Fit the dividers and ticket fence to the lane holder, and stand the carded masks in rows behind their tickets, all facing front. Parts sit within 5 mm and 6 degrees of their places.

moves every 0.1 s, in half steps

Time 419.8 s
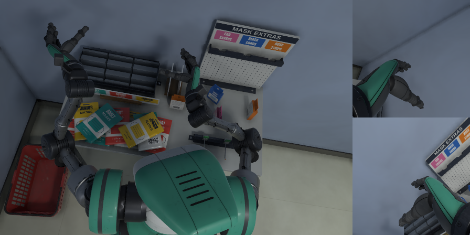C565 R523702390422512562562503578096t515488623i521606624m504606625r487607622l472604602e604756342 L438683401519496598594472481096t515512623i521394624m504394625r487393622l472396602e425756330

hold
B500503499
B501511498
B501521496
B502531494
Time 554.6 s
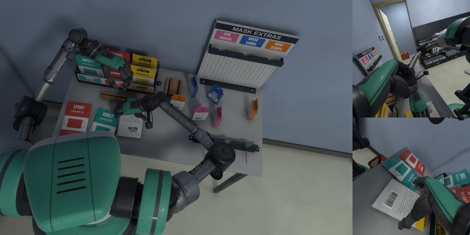C565 R486798378500600504400500507096t515482620i521612621m504612623r487612619l472610599e571746321 L477732379527582449409539514021t515471624i521435625m504435625r487434622l473433610e398749358

L508490455502532495500
L507492465503526496500
L503494480501514497500
hold
L499500498
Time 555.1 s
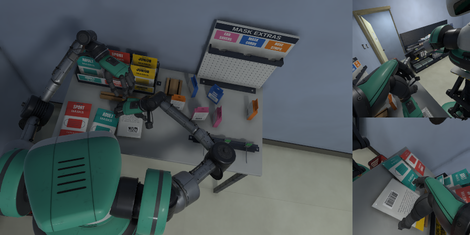C565 R486798378500600504400500507096t515482620i521612621m504612623r487612619l472610599e571746321 L478730372520581446414542531021t515471624i521435625m504435625r487434622l473433610e403749359

hold
hold
R498514501
R496532500
R497540499
R500538500499498498500
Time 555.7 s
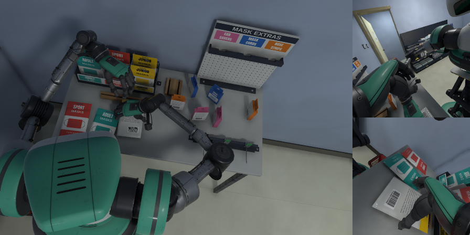C565 R485804378500600504400500507096t515482620i521612621m504612623r487612619l472610599e571748321 L478730372520581446414542530021t515471624i521435625m504435625r487434622l473433610e403749359

R504526500
R511510499500500500500e504496495
R514508497i500499501e510492493
R515508499t500503501i500496502m500498501r500498501l500495503
R513508498t500508504i500490505m500492503r500492503l500490506
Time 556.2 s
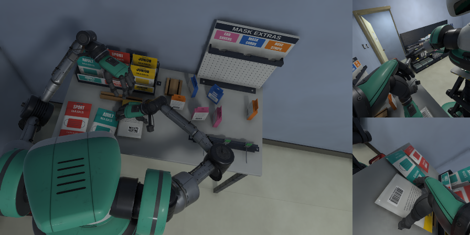C565 R487807378499600503400499506096t515482620i521616619m504613622r487612619l472608600e571748320 L478730371520581446414542530021t515471624i521435625m504435625r487434622l473433610e403749359

R509508500t500512504i500484506m500487503r500487503l500489506
R506508499t500511503i500481506m500487502r500489502l500493504
Rt500501500i500482505m500501500r500503499
Ri500486504
Rt499501500l500495502
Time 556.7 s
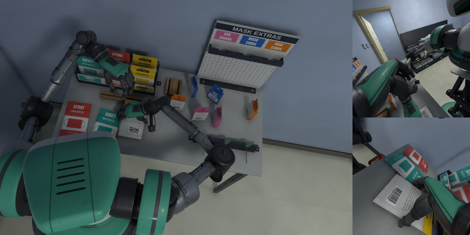C565 R488806378498600504400497506096t516485622i521609622m504609624r487608620l472598606e572748319 L478730371520581446414542530021t515471624i521435625m504435625r487434622l473433610e403749359

Rt500503501i500499500m500498500l500505497
Rt500510503i500495502m500497501l500506497
Rt500516504i500491503m500495501r500499500
R502504499t500516503i500487504m500493501
R502500499t500517504i500484506m500488502
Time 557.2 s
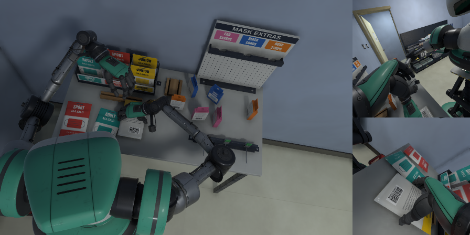C565 R488807378498600503400498506096t516489623i521611622m504610624r487609620l472602603e572748319 L478730371520581446414542530021t515471624i521435625m504435625r487434622l473433610e403749359

R509498500t500518504i500482506m501487502l500497502
R518498500
R526502502i500485504m500489501
R527504504
R520506503
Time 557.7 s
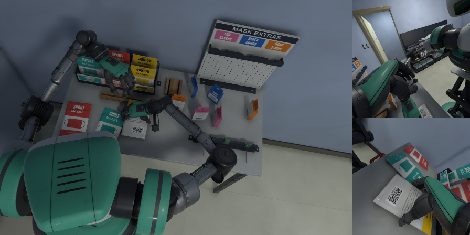C565 R492806378499600503400499506096t516487623i521608623m504607625r487608620l472598606e573747317 L478730371520581446414542530021t515471624i521435625m504435625r487434622l473433610e403749359

R513508503t500518504i499489504m500492501
Rt500507502i500495502m500497501
Rt500499500i500499500m501500500
Rt500498499i500500499m500500499r500501499
R503506501t500497499i500500499m500501499r500503499l500502499
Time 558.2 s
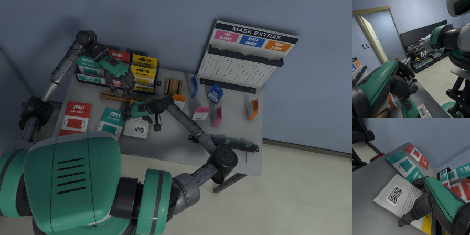C565 R494806378499600503400499506096t516486622i521611622m504609624r487609620l472598606e574747317 L478730371520581446414542530021t515471624i521435625m504435625r487434622l473433610e403749359

Rt500497498i500501499m500502498r500504498l500503499
Rt500495497i500502498m500504497r500505497l500505498
Rt499496497r500503498l500505497
Rt499498498m500502499r500501500l500509494
Rt501499499
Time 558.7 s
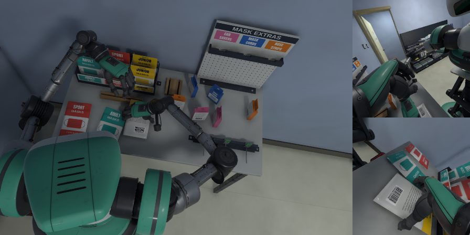C565 R494807379499600503400499506096t516481619i521614619m504613621r487614617l473604603e574748317 L478730372520581446414542530021t515471624i521435625m504435625r487434622l473433610e403749359

hold
Rt500499500i499500501
Rt499500500i499499501l499503498
Rl499503498
Ri500498501l499503498
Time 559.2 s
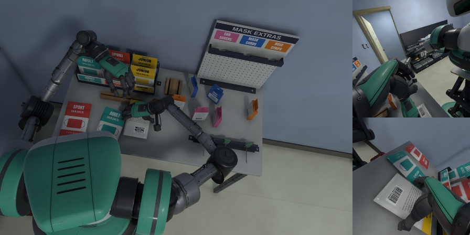C565 R494807379500600503400499506096t516481619i521615619m504613621r487614618l472610598e574747317 L478730371520581446414542530021t515471624i521435625m504435625r487434622l473433610e403749359

Rt499500500
Ri500498501
R500506500
R500508500t500501501i500496502m500499501r500499501l500494504
R502508499t500507504i500491505m500493504r500493504l500489507
Rt500511505i500487506m500488504r500488504l500487508
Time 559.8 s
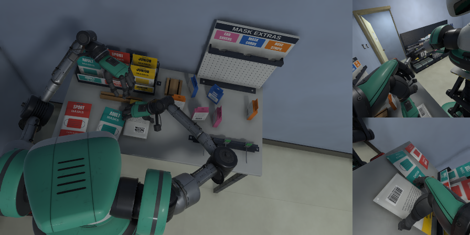C565 R494807379499600503400498506096t515482620i521614620m504612622r487612619l472605601e574748317 L478730371520581446414542530021t515471624i521435625m504435625r487434622l473433610e403749359

Rt500512504i500484505m500488503r500488502l500492504
R502510499t500502501i500483504m500499500r500502500l500495502
Rt499500500i500485504m500502500l500494503
Rt499501500i500489503l500497502
Rt500505502i501500500m500499500r501499500l500507497
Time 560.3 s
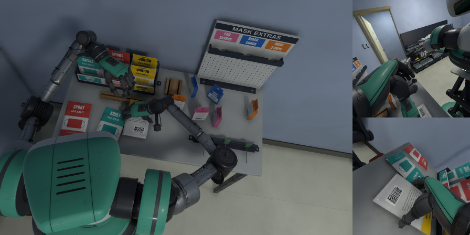C565 R493806379497600504400497506096t515484622i521609622m503609624r487609621l472594607e573748317 L478730371520581446414542530021t515471624i521435625m504435625r487434622l473433610e403749359

Rt501512503i500497501m501497500r500497501
Rt501518505i500492503m501495501r500497501
Rt501518504i500488503m500493501
Rt500518505i500485505m500490503r500496501
Rm500489502r500495501l500499501
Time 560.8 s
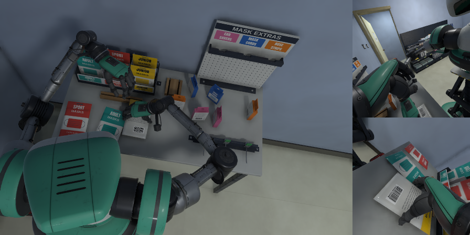C565 R494807379498600504400498506096t516489623i521611621m504610624r487609621l472602603e574748317 L478730371520581446414542530021t515471624i521435625m504435625r487434622l473433610e403749359

Ri500487505
Ri500487504r501497501
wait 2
R504508498
R504504498
R504500500
R504494500t498518504i500486504r500496501
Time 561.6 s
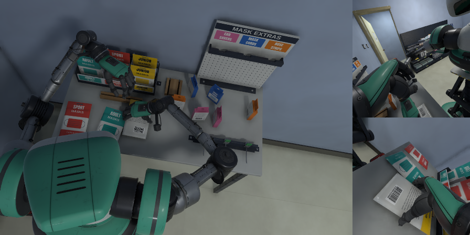C565 R494806379499600503400499506096t516488623i521610622m504609624r488608621l472601604e574748317 L478730372520581446414542530021t515471624i521435625m504435625r487434622l473433610e403749359

R502474499
R499452498502498499500
R498440496506492504500i500490503m501493501
R499440494513486507500
R498454492517480511500
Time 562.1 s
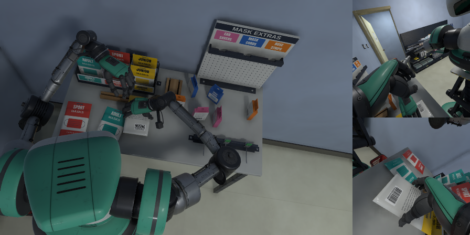C565 R494795378497600508400496501096t515487623i521608623m504608625r487607621l472601604e576744316 L478730372520581446414542530021t515471624i521435625m504435625r487434622l473433610e403749359

R500468491520476512500
R498476492521474514500
R498478492521474514500
R497478490521474514500e511496483
R500478491521474514500 Le495494503
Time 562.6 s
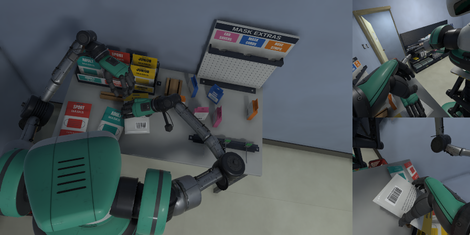C565 R493787376480595524404486475096t515487623i521608623m504608625r488607621l472601604e579744311 L478730372520581445414542530021t515471624i521435625m504435625r487434622l473433610e403749359

R498478492521476514500
R498478492521476514500
R498478492521474514500 L499500498500502500500
R498478492522474516500
R500480491521474514500 L500498500
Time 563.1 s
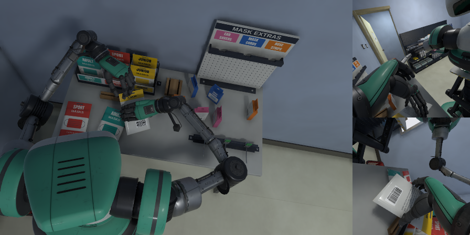C565 R491781375459584535416480450096t515487623i521608623m504608625r488607621l472601604e580745307 L478730371520581445414541531021t515471624i521435625m504435625r487434622l473433610e402748359

R501480493521474514500
R499478494521474514500t500519504m500493501
R497478495523474513500
R497480495523474513500
R497480495521474514500
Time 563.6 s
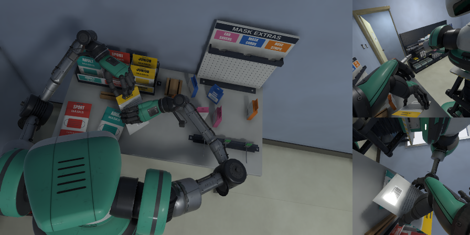C565 R491774373440570539433483428096t516487623i521608623m504608625r488607621l472601604e580747306 L478730372520581445415541531021t515471624i521435625m504435625r487434622l473433610e403748359

R496480493521474514500
R497480495521476514500
R497478495521476514500e495504507
R497478495521474514500e493502513
R497478495521474514500
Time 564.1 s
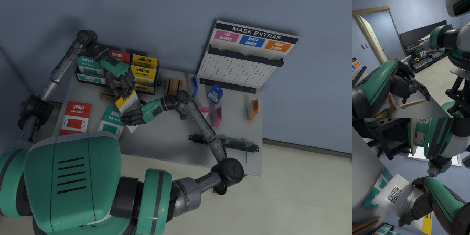C565 R489768371422552534455491411096t516487623i521608623m504608625r488607621l472601604e578749308 L478730371520581445415541531021t515471624i521435625m504435625r487434622l473433610e403748359

R497480495521474514500
R497480495521474514500 L500500500
R495480496521476514500
R496482497517480511500e480524515
R497486499514484509500e477530512
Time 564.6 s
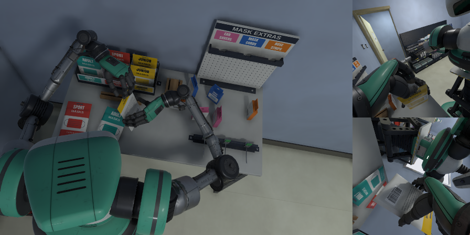C565 R488762370410536524476504403096t516487623i521608623m504608625r488607621l472601604e575753312 L478730372520581445414541531021t515471624i521435625m504435625r487434622l473433610e403748359

R499494498507490505500e486520507
R499498498
hold
hold
L500512491499502503500t500498500i500502500m500502500r500502500l500502500
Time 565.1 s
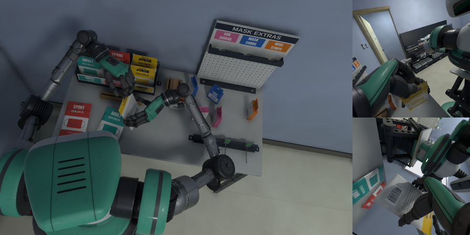C565 R488761370408533521481507402096t516487623i521608623m504608625r488607621l472601604e573755313 L478730372520581445415541531021t515471624i521435625m504435625r487434622l473433610e403748359

L502526486500504504500t500496499i500503499m500501500r500506500l500506500
L504536487500504504500t500498500i500502500m500502500r500502500l500503500
L507538492t500497500i500504500m500505500r500506500l500506500
L507536496r500506500l500506500
L508532498t500497500i500505500m500505500l500506500
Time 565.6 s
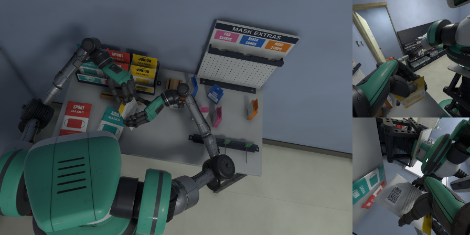C565 R488761370408533521480507402096t516487623i521608623m504608625r488607621l472601604e573755313 L479739369516582445414539533012t515467624i521440625m504440625r487442622l473440610e402753357

Ri499489503r501496501 L505520497t500497500i500505500m500505500r501506500l500506499
L504508498t500497500i500505500m500505500r501506500l500505499
L500502500t499497500i500505500m500505500r500504500l500503500
Lt499497500i500505500m500505500
Lt500496501
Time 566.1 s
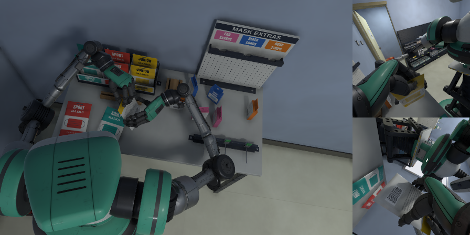C565 R488761370408533521480507402096t516487623i521608623m504607625r488607621l472601604e573755313 L480742369516582445414539533001t515463624i521447626m504448625r487449622l472447609e402755357

Lt500499500m500501500r500502500l500502500
R500498500t499514503i500492502m500494501r500498501 Lt501491496i499506497m500502498r500504500l500504500
R500496500t500505501i500497501m500498500r500499500 L499498498t502483492i499510495m501504497
R500494500t500499500i500501500m500501500r500501500 L499496498t502479491i499511495
Ri500502499m500502499r500502499l500502499 L500494500t502481492r501504498
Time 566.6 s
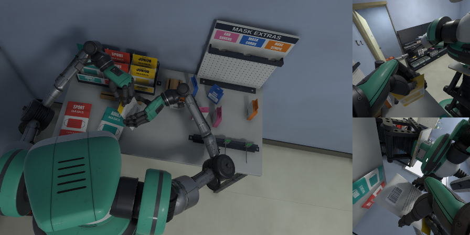C565 R488761370408533521480507402096t516486622i521609622m504608625r488607621l472601604e573755313 L480742369516582445414539533000t515461623i522448625m504450624r487452622l472451609e402755357

R500496500t500499499i500502499m500502499r500502499l500503498 L498492501i498511495m500504498
R500496500t500497498i500502498m500502498r500503499l500503498 L479488504t502482493i498512495
Ri500501499m500503498r500504498l500504498 L461484511500496500500
Rm500502499 L467478519498484501500
L486474525499472503500
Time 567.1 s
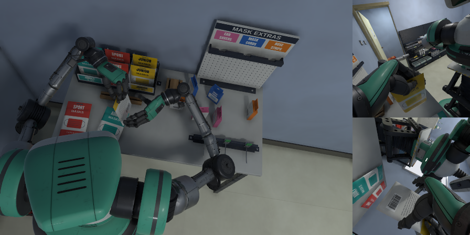C565 R488760370408533521480507402096t516482620i521611621m504612622r488612619l472605602e573755313 L475738371519582445412539528000t516461623i521447626m504450624r488453621l472451609e398754357

R499500498t499500500l500504497 L503476528499466503500
R501500497 L514480527499464503500
R509498495496506497500 L517480525498462501500
R512498494492510493500 L517480525498462501500
R500506491485518492500 L516480523499462503500
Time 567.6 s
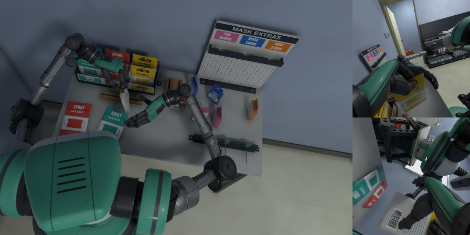C565 R489760369410536523477504403096t515483620i521611621m504612622r488612619l472609599e574754311 L478733379534582453407537497000t516461623i521447626m504450624r488453621l472451609e393752356

R483516493478524489500 L516480523499462503500e477490498
R475520495477526487500 L517482525500462500500e477490498
R473520496477526487500 L517480525500462500500
R475520495476526488500 L516482523499462503500
R475520495476526488500 L517480525499462503500
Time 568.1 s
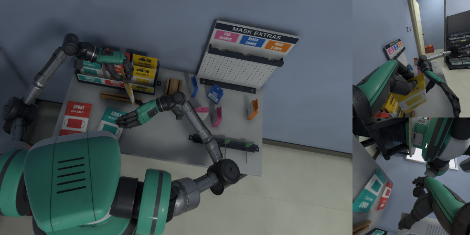C565 R484766368422552534454489412096t515482620i521611621m504612622r488612619l472609599e577753308 L483728386546582466413534464000t516460623i521447626m504450624r488453621l472451609e388749356

R472518494477528487500 L517480525498462501500
R473518496477528487500 L518480522500462500500
R473518496477526487500 L518482522501462502500
R473520496476526488500 L519480524499462503500t500483493i499514494m500503499
R473520496476526488500e498488510 L519480524498462501500
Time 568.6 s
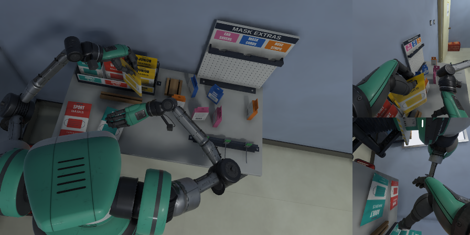C565 R477772367439570538432478430096t515482620i521611621m504612622r488612619l472609599e577752308 L488723394553583483430531436000t516460623i521447626m504450624r488453621l472451609e388744358

R474518498477526487500 L519480524500462500500
R471518497477526487500 L519480524501462502500
R471520497476528488500 L519482524499462503500
R472518499476528488500 L519480524499462503500
R472520499477526487500 L522480525499462503500
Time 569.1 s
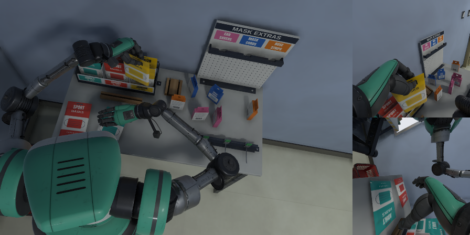C565 R470779367459585534414476456096t515482620i521611621m504612622r488612619l472609599e575750313 L494718401554584501456529415000t516461623i522447626m504450625r487453622l472451609e393737361

R471520497477526487500 L522480534499464503500
R471518497476526488500 L520482548501466502500
R472520499476526488500 L520486573501476502500
R473522500477528487500 L517492595
R473520500477528487500 L516494606502496499500
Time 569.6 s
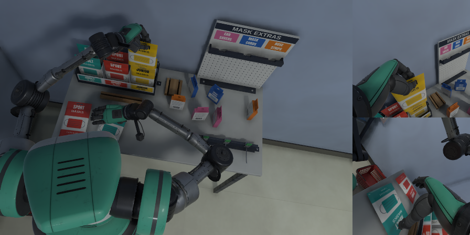C565 R464785366478595522403481483096t515482620i521611621m504612622r488612619l472609599e569750321 L499714418551585513477528407000t516461623i522447626m504450625r487453622l472451609e404729363

R472520499476526488500 L514498605
R472522499476526488500 L511514596500500500500
R472522499476526488500e466498535 L509534583496500500500
R472522499477526485500 L508558559489500501500
R473524500477526487500 L504574538485500501500e521506498
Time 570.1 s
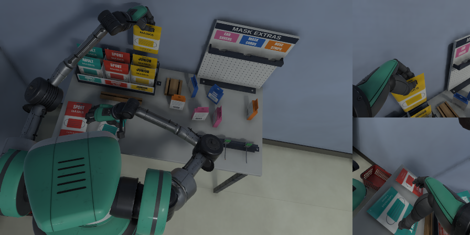C565 R457791365494600503401494511096t515482620i521611621m504612622r488612619l472609599e560750330 L502721442550586509477523405000t516461623i522447626m504450625r487453622l472451609e416724363

R479536499484520490500 L504572525485500501500
R487546497490512494500 L500560518487500502500
R495532498495506498500 L502534508494500501500
L501510502
hold
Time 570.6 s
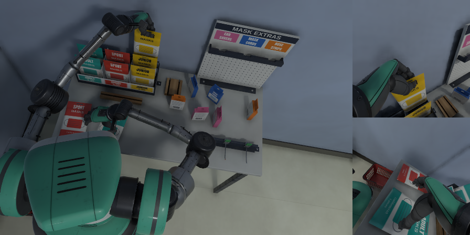C565 R454799365499600494402501522096t515482620i521611621m504612622r488612619l472609599e556753332 L503734445549587501477514404000t516461623i522447626m504450625r487453622l472451609e420726362

hold
hold
L500500500
R510500502 L501504502504498498500
R527500504502498499500 L501514502511496495500
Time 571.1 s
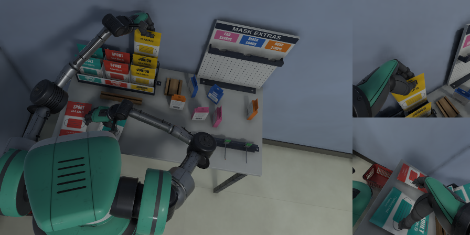C565 R455799365499600494402500522096t515482620i521611621m504612622r488612619l472609599e556753332 L503735446550586504478517404000t516461623i522447626m504450625r487453622l472451609e419727362

R538504508 L501528502512496494500
R540512508500498500500 L498544501
R530520507 L498554501
R515526503 L498554501
R503530501 L498548501
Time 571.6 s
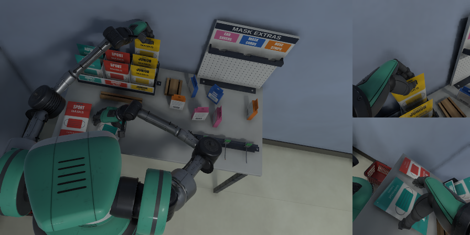C565 R463804367499600495402500520096t515482620i521611621m504612622r488612619l472609599e561753328 L502747446552585508480521404000t516461623i522447626m504450625r487453622l472451609e415736362

R499530498 L498542501
R499524498t500506503i500497503m500494503r500494503l500495504 L500540500
R500516500t500511504i500491505m500488503r500488503l500491506 L500542500
R500510500t500512503i500488504m500488502r500487502l500491506 L500536500
Rt500501500i500499500m500488501r500501500l500492504 L500528500
